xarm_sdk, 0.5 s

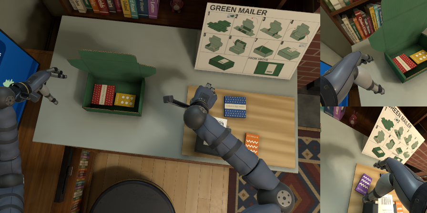R 613 -237 284, 1 0 -100, 93 -36 0, 96, tips 15 -12 123, 21 102 126, 4 106 125, -12 107 122, -27 101 104. L 604 294 288, -2 -34 -94, -100 7 0, 93, tips 15 8 124, 21 -98 126, 4 -102 126, -12 -103 122, -28 -100 105. Base. Camera 351 -127 1214, 24 3 -97, 11 -99 0
right.set_servo_cartesian([613.1, -236.8, 283.8, 179.7, -0.2, 69.0])
right.set_gripper_position(850)
right.move_thumb(15.1, -12.1, 122.7)
right.move_index(20.5, 101.5, 125.5)
right.move_middle(3.7, 106.3, 125.0)
right.move_ring(-12.1, 107.3, 121.8)
right.move_little(-27.3, 101.2, 103.9)
left.set_servo_cartesian([603.5, 294.3, 287.9, -180.0, -20.0, -94.1])
left.set_gripper_position(827)
left.move_thumb(15.0, 8.1, 124.0)
left.move_index(20.7, -98.2, 126.5)
left.move_middle(3.9, -102.3, 125.6)
left.move_ring(-12.2, -102.7, 121.6)
left.move_little(-27.8, -100.0, 104.7)
base.move(0.0, 0.0, 0.0)

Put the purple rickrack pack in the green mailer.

right.set_servo_cartesian([613.4, -250.1, 283.1, 179.8, -0.2, 67.0])
right.move_thumb(15.2, -12.0, 123.1)
right.move_index(20.7, 105.4, 124.3)
right.move_middle(3.8, 106.0, 125.3)
right.move_ring(-12.1, 107.2, 121.9)
right.move_little(-28.1, 103.8, 102.7)
left.set_servo_cartesian([603.5, 294.6, 288.4, -180.0, -20.0, -94.1])
left.set_gripper_position(830)
left.move_thumb(15.1, 8.5, 124.7)
left.move_index(20.8, -102.1, 125.2)
left.move_middle(4.0, -102.5, 125.6)
left.move_ring(-12.1, -102.8, 121.6)
left.move_little(-28.2, -101.4, 103.9)
base.move(0.1, 0.0, 0.0)
